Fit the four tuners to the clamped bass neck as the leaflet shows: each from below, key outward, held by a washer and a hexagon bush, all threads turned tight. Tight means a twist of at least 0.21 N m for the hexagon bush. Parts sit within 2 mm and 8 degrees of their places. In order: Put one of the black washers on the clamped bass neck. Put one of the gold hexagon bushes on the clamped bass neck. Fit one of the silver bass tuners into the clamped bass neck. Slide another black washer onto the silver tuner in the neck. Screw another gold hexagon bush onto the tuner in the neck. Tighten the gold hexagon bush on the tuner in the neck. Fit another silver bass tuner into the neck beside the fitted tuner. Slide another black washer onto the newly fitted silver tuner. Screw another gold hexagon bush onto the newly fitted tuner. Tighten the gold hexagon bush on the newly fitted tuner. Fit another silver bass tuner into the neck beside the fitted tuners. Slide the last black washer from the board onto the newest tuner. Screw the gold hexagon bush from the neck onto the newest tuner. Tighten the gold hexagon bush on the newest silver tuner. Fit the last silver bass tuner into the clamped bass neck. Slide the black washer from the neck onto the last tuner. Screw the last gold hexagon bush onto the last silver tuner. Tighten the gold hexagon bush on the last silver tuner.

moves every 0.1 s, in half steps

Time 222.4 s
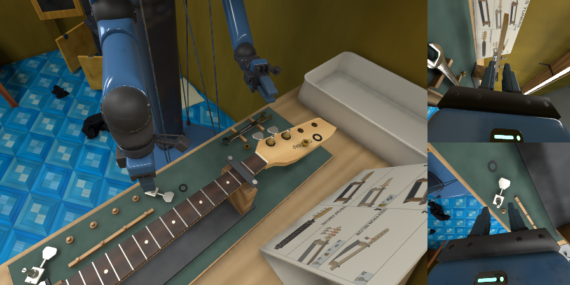C551 R470629322500600500524500403040e446567398 L551616387528500404500400500020e516563501

hold
hold
R500514500500500500490
R500526500
R500534500
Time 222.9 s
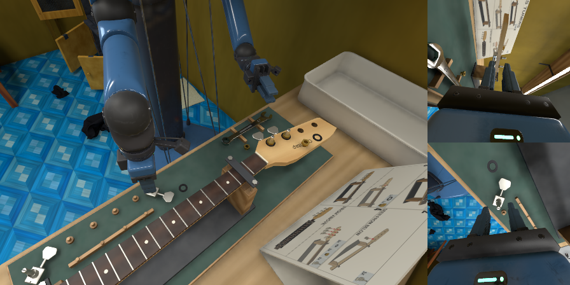C551 R470632322500600500524501403040e446567397 L551616387528500404500400500020e516563501

R500536500
R500528500
R500518500
hold
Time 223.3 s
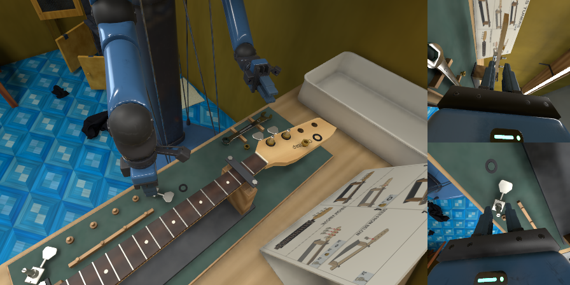C551 R470637322500600501524501403030e446567397 L551616387528500404500400500020e516563501

R500502500
hold
R500500500500500500470
hold
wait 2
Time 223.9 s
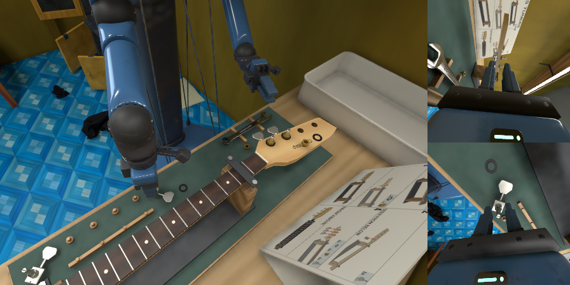C551 R470638322500600500524500403025e446567397 L551616387528500404500400500020e516563501

hold
hold
hold
hold
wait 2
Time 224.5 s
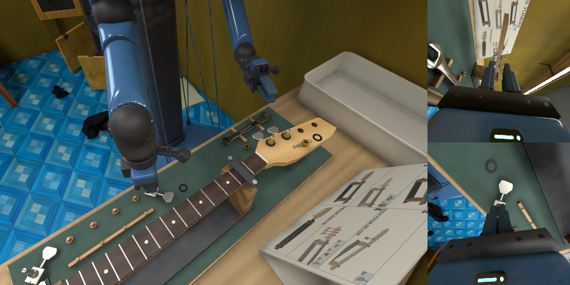C551 R470638322500600500524500403007e446567397 L551616387528500404500400500020e516563501

R500480500
R502460501
R508458506500494500500
R518464512500484500500
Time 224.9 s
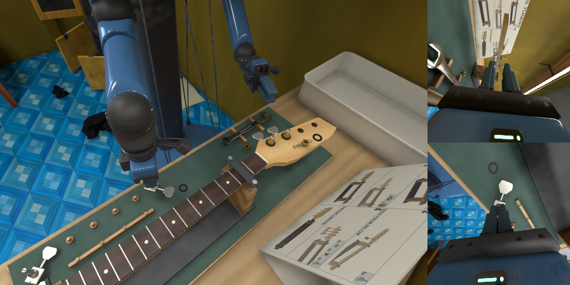C551 R471631322500600500528500404007e446567398 L551616387528500404500400500020e516563501

R536468522500472500500
R556472531500460500500
R572470539500446500500
R584466544501436498500
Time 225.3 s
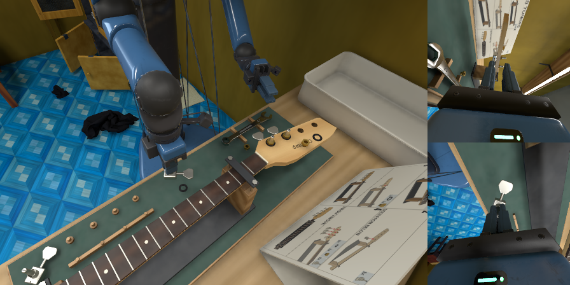C551 R484624329499600499559500419007e446567400 L551616387528500404500400500020e516563501

R589464548501432498500
R590462549501432498500
R590462549501432498500
R590464549500432500500
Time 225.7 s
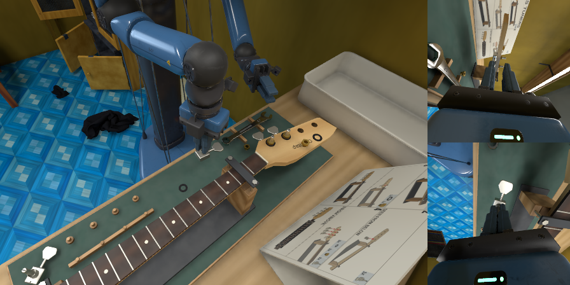C551 R504616340500600499591500459007e449567398 L551616387528500404500400500020e516563501

R590464549502432501500
R590462549503432499500
R591462547501434498500
R591464547501432498500
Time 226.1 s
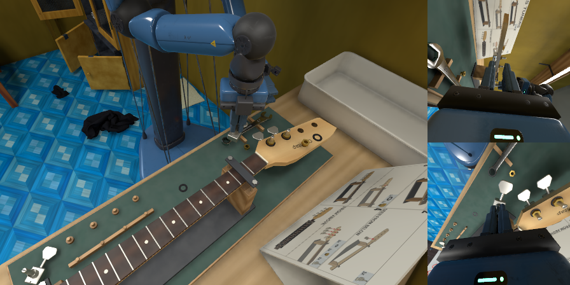C551 R524608350500600499600500509007e457565394 L551616387528500404500400500020e516563501

R590466549501432498500
R592470550500432500500
R594482551500430500500
R592498550501430498500
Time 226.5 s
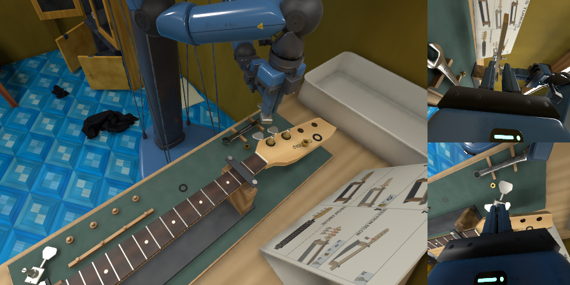C551 R544603361500600499581501558007e471562392 L551616387528500404500400500020e516563501

R584516544501438498500
R571526538500448500500
R551526527500462500500
R530518516501476498500
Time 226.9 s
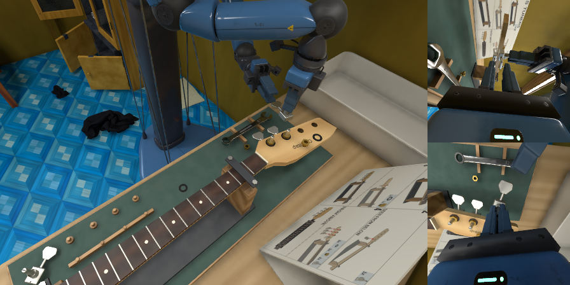C551 R558609369499600500556501583007e482558392 L551616387528500404500400500020e516563501

R512510508501488498500
hold
hold
hold
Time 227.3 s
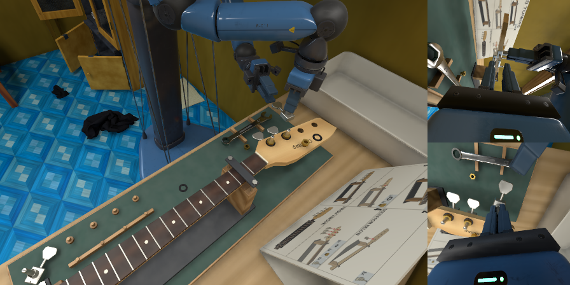C551 R559609369500600500553500585007e483557392 L551616387528500404500400500020e516563501

L504498486
L508500470
L511500462
R501500498 L511500462
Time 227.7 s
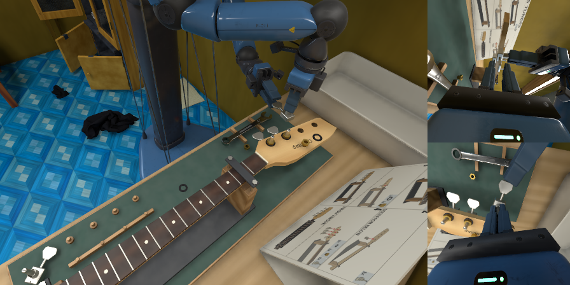C551 R559609369500600500553500585007e482557392 L553616381528500404500400500020e517564496

L510500468
L506500477
hold
L501498498
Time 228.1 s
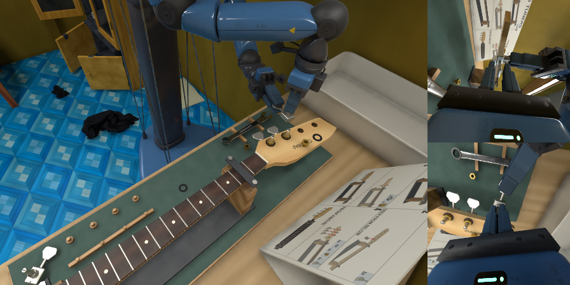C551 R559609369500600500553500585007e483557392 L554616377528500404500400500020e519565492

hold
L500498500499498502480
hold
L498500499500500500500
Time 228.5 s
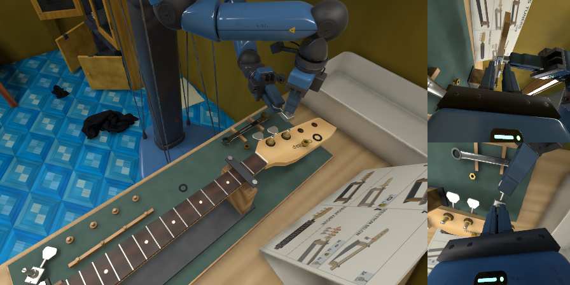C551 R559609369500600500553500585007e483557392 L554616377529500404500400500013e519565492

hold
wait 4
R500498500500500500523
hold
hold
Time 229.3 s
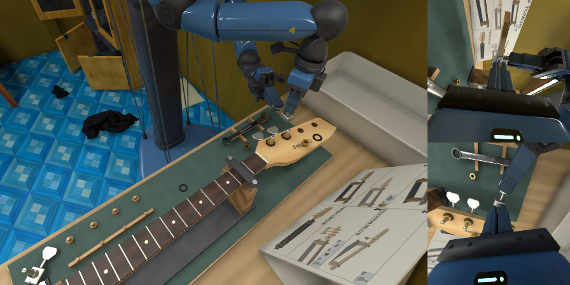C551 R559610369500600500553500585007e483557392 L554616376529500404500400501004e519565492

hold
hold
hold
R500488500
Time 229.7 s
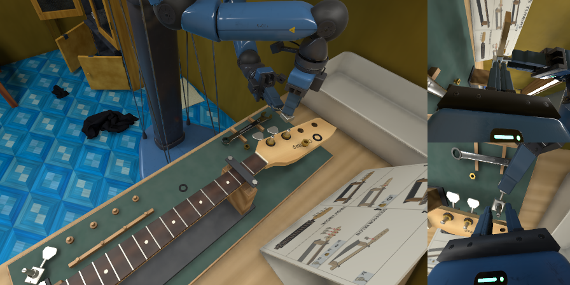C551 R559609369500600500553500585030e483557392 L554616377529500404500400500004e519565492

R500470500
R500460500500500500510
R502462497
R511472488
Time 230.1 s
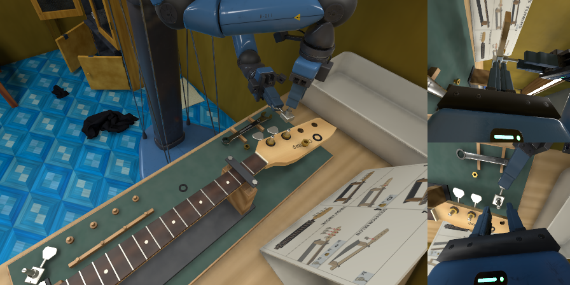C551 R560601368500600500553500585040e484557392 L554616377529500404500400500004e519565492

R521486476
R533496462
R545500448
R545500448
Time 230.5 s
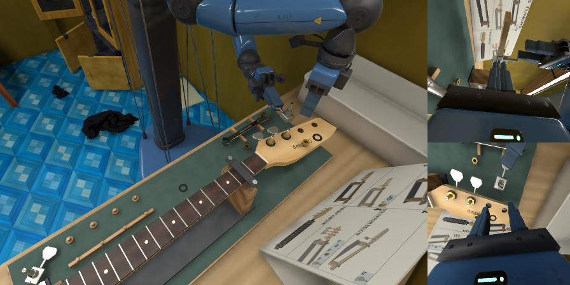C551 R567600359500600500553500585040e491552387 L554616377529500404500400500004e519565492

R533498462
R517498478
R506498492
L499498502
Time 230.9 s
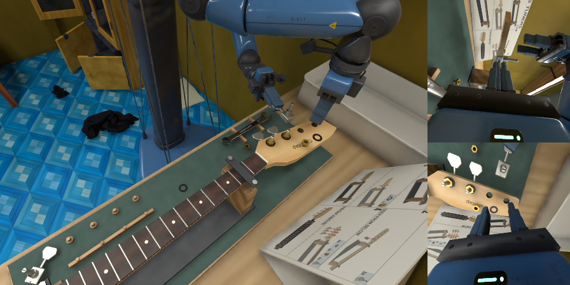C551 R571600355500600500553500585040e497547383 L554616376529500404500400500004e519565492

hold
hold
hold
hold
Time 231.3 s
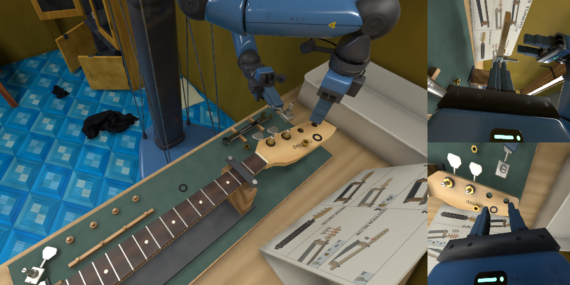C551 R571600355500600500553500585040e496547384 L554616377529500404500400500004e519565492

hold
hold
hold
R480500501500500500495 L501508498506500502500
R457500503500498500500 L502520497512500503500
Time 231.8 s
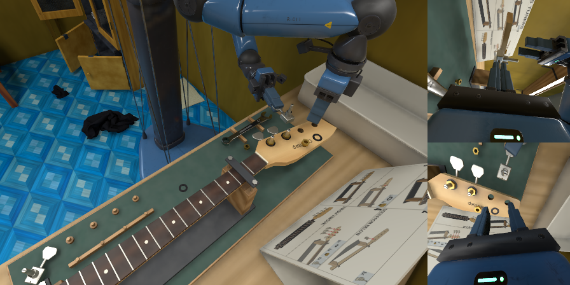C551 R568600355500600500553500585040e495548384 L555617376529503404501400497004e519565492

R431500502500496500500 L502530494520500506500
R412500501500496500500 L503534492526502508500
R400504498502494501500 L504534491524502507500
R396510493502494501500 L505530489520500506500
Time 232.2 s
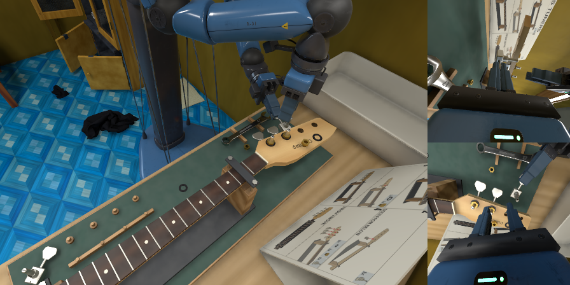C551 R549601355501600500550500587035e480558387 L555624374527521406506402480004e519565491

R397520484500494500500 L506522480516500506500
R403530476499494502500 L510512471511500502500
R409542467501494503500 L514506461
R416548460502494501500 L513502458502500501500
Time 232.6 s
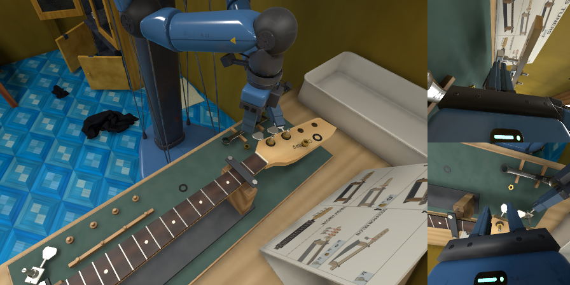C551 R528608349500600501546499589035e463564392 L558627367527527408507404474004e521566486

R419552455500494500500 L510498468499500502500
R421554452499494502500 L505494479496500499500
R423554453499494502500 L502490489492500497500
R425552454497494501500 L503484492486500496500
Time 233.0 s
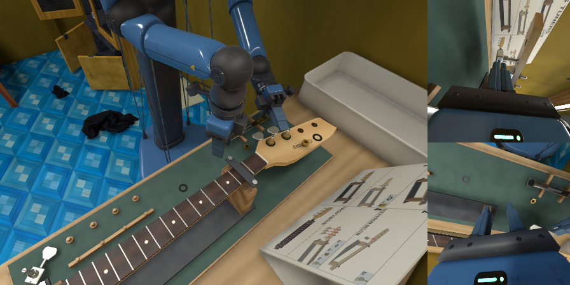C551 R511620339500600501541499591035e454566394 L559626363527523407507403478004e522567481

R422554455497494501500 L503484495483500493500
R425554454500494500500 L503484495480500494500
R430550458500494500500 L503488492477500494500
R439542461497494501500 L502490489477500494500
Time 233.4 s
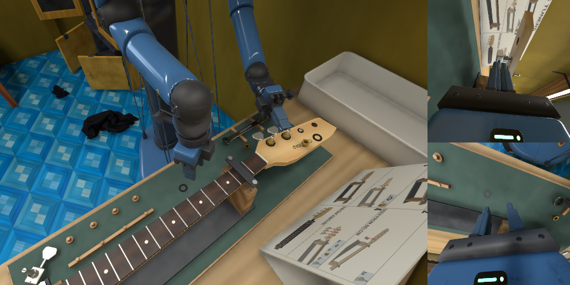C551 R494632330501600501537499593035e450566395 L559623361528507404503400494004e524567477

R455532470 L502490494484500494500
R472520481499498502500 L501492498491500496500
R487508491 L500490500
L500488500
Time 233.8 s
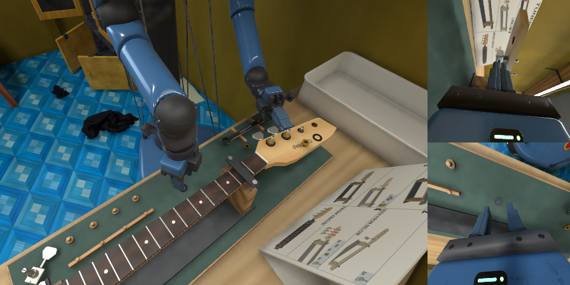C551 R489636326500600500535500593035e449566395 L559621361528500404500400500004e525567473

hold
L500498500
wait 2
L500494500
L500490500
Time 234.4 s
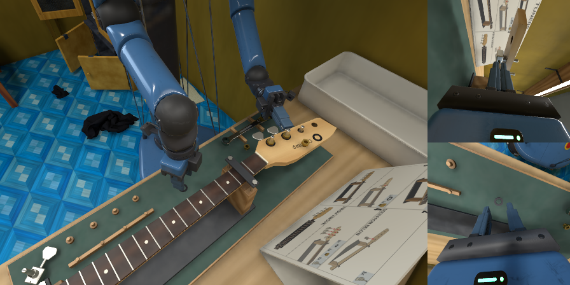C551 R489636326500600500536500593035e449566395 L559620360528500404500400500004e524567474

L499488502
L499488502
hold
hold
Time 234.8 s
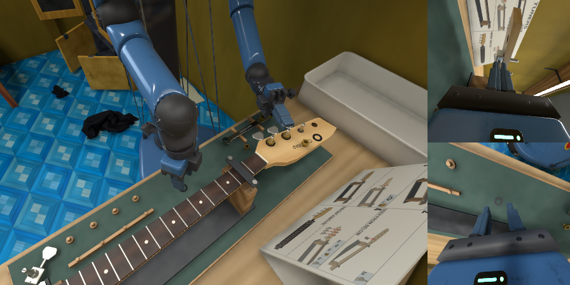C551 R489635326500600500536500593035e449566395 L559618361528501404500400499004e524567476

R500518500
R499536502
R499544502
R499540502
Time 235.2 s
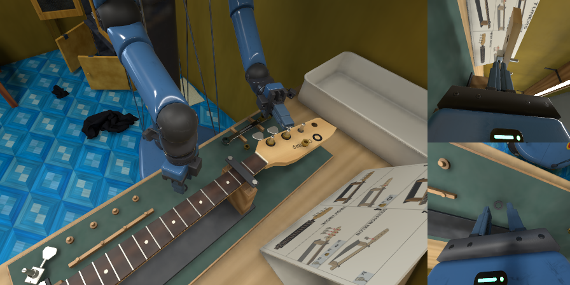C551 R489642326500600500536500593035e450566394 L559618361528501404500400499004e524567476

R500530500
R500518500
R499508502
hold
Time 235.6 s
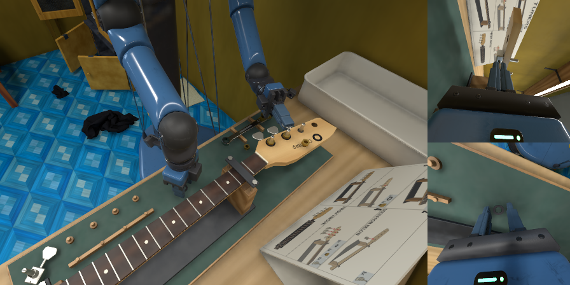C551 R489646326500600500536500593035e450566393 L559618361528501404500400499004e524567476

R500502500500500500465
hold
hold
hold
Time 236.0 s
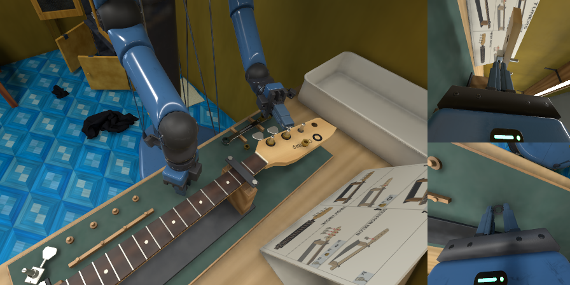C551 R489646326500600500536500593022e450566393 L559618361528501404500400499004e524567476

hold
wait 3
R498484499
R502464501
R510454507
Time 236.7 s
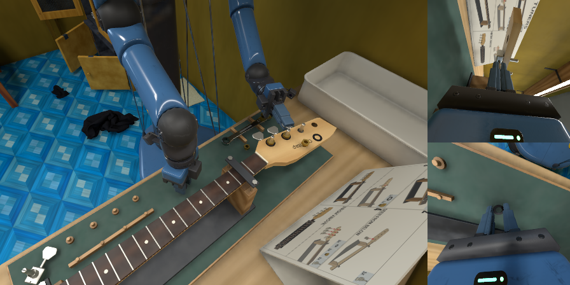C551 R489644326500600500536500593022e450566394 L559618361528501404500400499004e524567476

R519454515
R537450525
R553446533
R563440540
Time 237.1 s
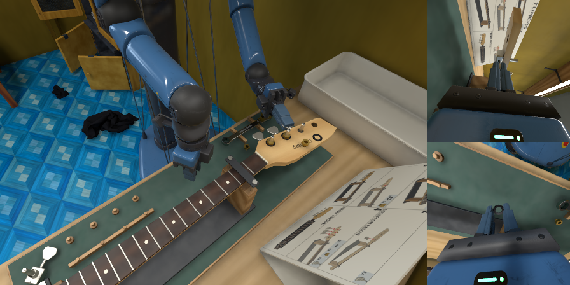C551 R497632331500600500536501593022e450566396 L559618361528501404500400499004e524567476

R567436543
R569434544
R569434544
R571434545
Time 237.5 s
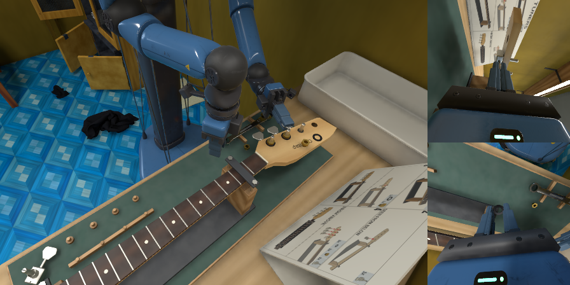C551 R512617341500600499536501593022e453566395 L559618361528501404500400499004e524567476

R572434544
R573438542
R578442538
R587452532
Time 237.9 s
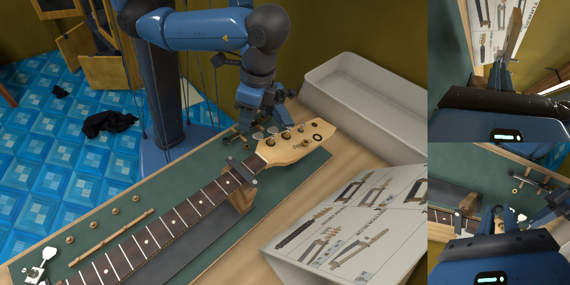C551 R528604350500600499536501593022e463564392 L559618361528501404500400499004e524567476

R594464525
R601478515
R602492506
R597502500
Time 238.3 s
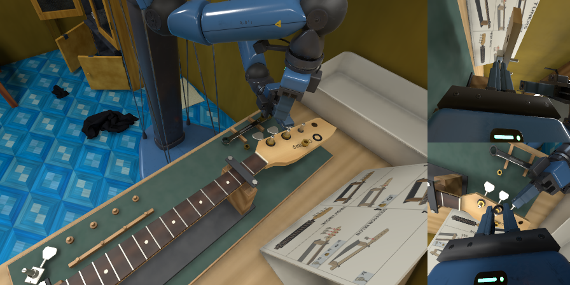C551 R547599353499600500536500593022e480558387 L559618361528501404500400499004e524567476

R584504496
R563504496
R538504497
R517502500
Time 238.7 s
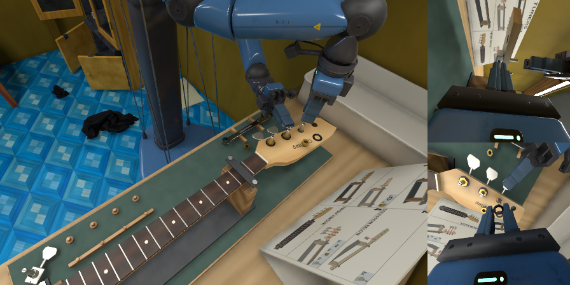C551 R564600353499600500536500593022e491551384 L559618361528501404500400500004e524567476

hold
hold
hold
hold
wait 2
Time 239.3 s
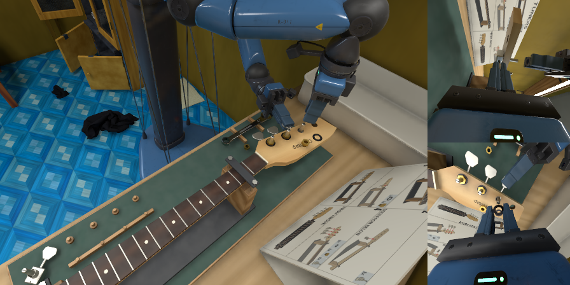C551 R565600353500600500536500593022e492550384 L559618361528501404500400499004e524567476

hold
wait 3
R496514502
R493528503
R494532501
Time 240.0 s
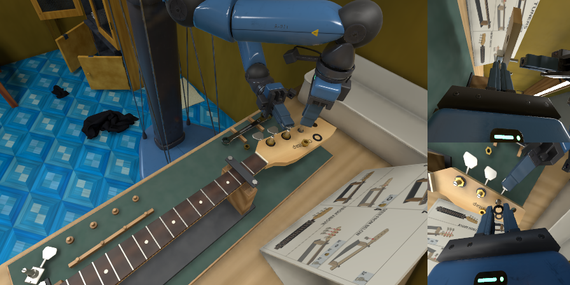C551 R564604353500600500536500593022e491551384 L559618361528501404500400499004e524567476

R496528499
R497530501
R499532502
R500526500
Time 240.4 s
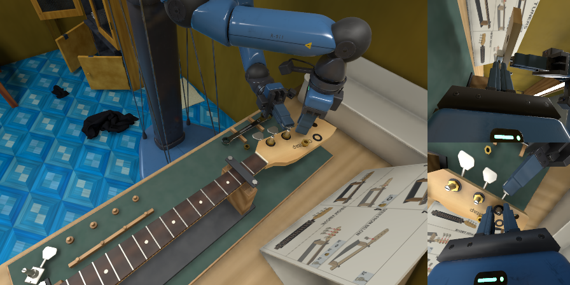C551 R564611353500600500536500593022e490552384 L559618361528501404500400499004e524567476

R500516500500500500510
R500508500500500500508
hold
hold
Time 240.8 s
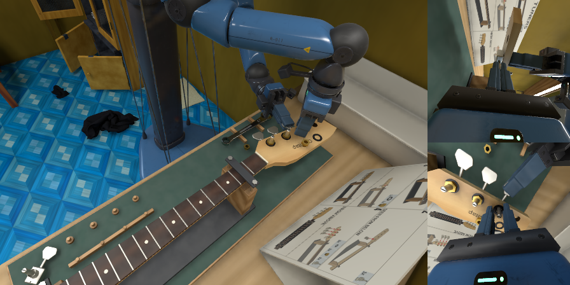C551 R564613353500600500536500593028e490551384 L559618361528501404500400499004e524567476

hold
hold
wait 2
R500482500
R500464500500500500497
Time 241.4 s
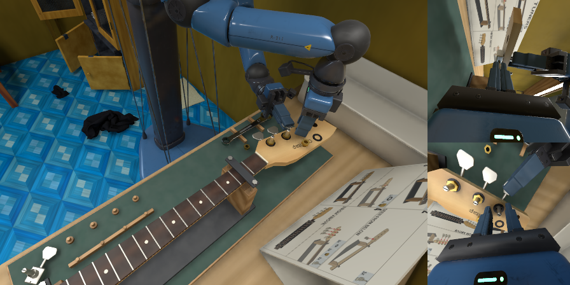C551 R564610353500600500536500593030e490552384 L559618361528501404500400499004e524567476

R500456500500496500500
R498460499500490500500
R499474494500482500500
R499486490500472500500
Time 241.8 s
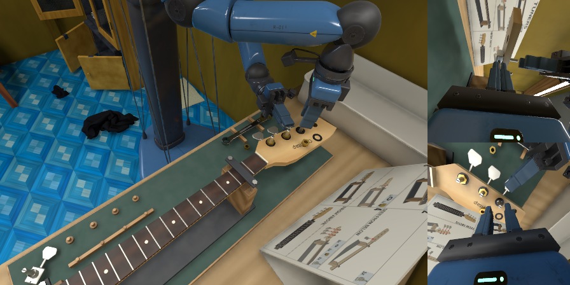C551 R564603352500600500526500597027e490551384 L559618361528501404500400499004e524567476

R500492486500456500500
R501494481500442500500
R498494477500432500500
R498494477500428500500
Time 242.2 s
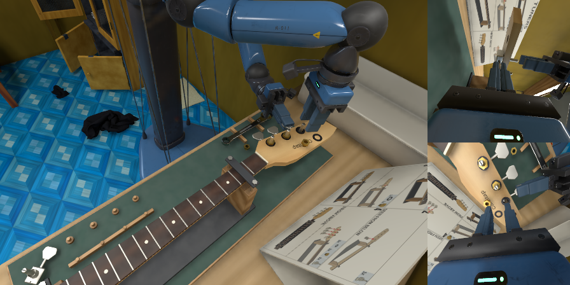C551 R564602347500600500480500598027e491550382 L559618361528501404500400499004e524567476

R500494476500426500500
R500492476500428500500
R498492477500434500500
R500494483500442500500
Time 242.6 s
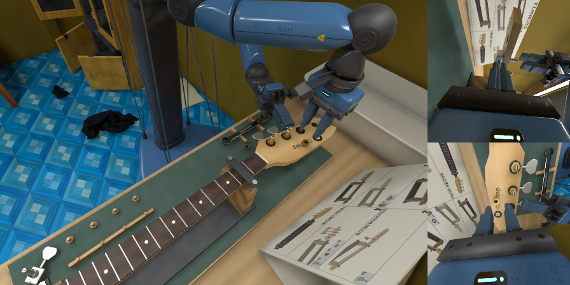C551 R564600342500600501434499575027e493548379 L559618361528501404500400499004e524567476

R499496487498458499500
R498498492498474499500
R499498497500488500500
R501498498500496500500
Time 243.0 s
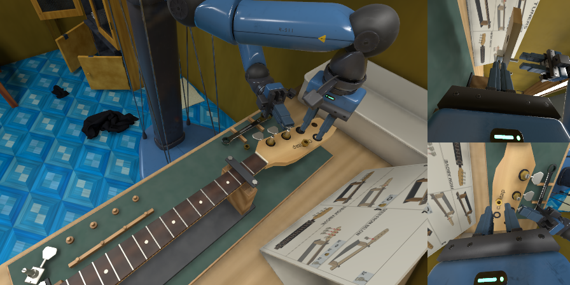C551 R564600341500600500422500562027e493548378 L559618361528501404500400499004e524567476

hold
hold
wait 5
R499514502
R499528502500498500500
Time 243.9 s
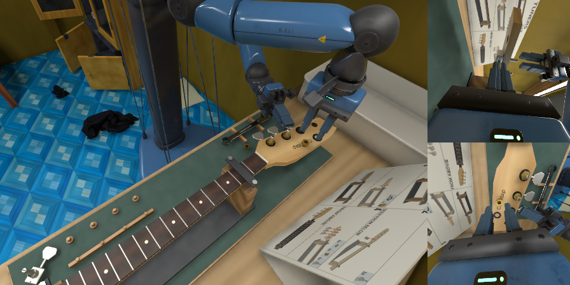C551 R564601341500600500422500562027e493548378 L559618361528501404500400499004e524567476

R499536502
R499538502
R499532502
R499520502
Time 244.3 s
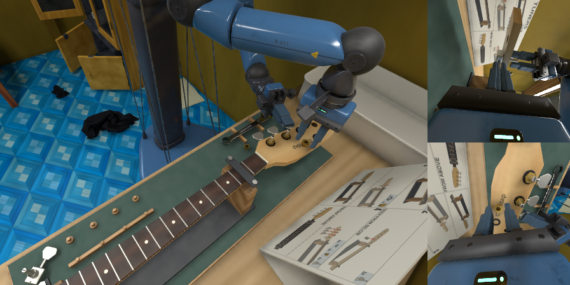C551 R563608341500600500421500562027e493548378 L559618361528501404500400499004e524567476

R500508500
hold
hold
R500500500500500500473
hold
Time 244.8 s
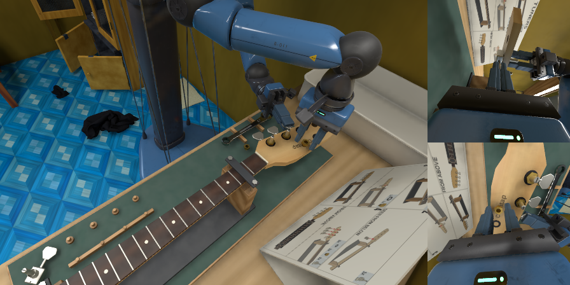C551 R563610341500600500421500562027e493548378 L559618361528501404500400499004e524567476

hold
hold
hold
hold
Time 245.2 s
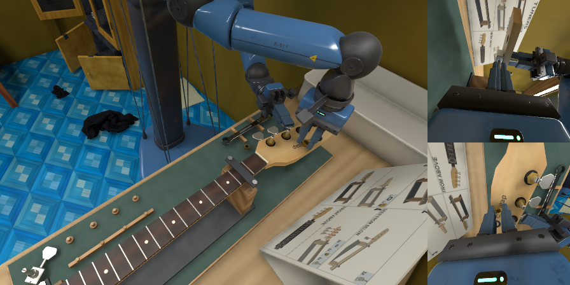C551 R563610341500600500421500562016e493548378 L559618361528501404500400499004e524567476

hold
hold
R497480501
R499462502500498500500
R501462503500490500500
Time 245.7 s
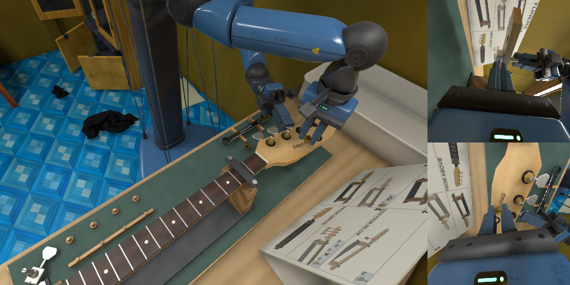C551 R563606341500600500421500561016e492548378 L559618361528501404500400499004e524567476

R499470504499480502500
R499482509499466502500
R500490514500452500500
R499492519500436500500
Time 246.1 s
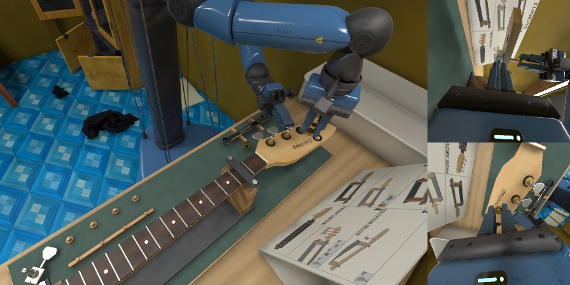C551 R563602343500600500406500534016e492549379 L559618361528501404500400499004e524567476

R501490520500424500500
R502490523500420500500
R500492524500418500500
R500490522500418500500
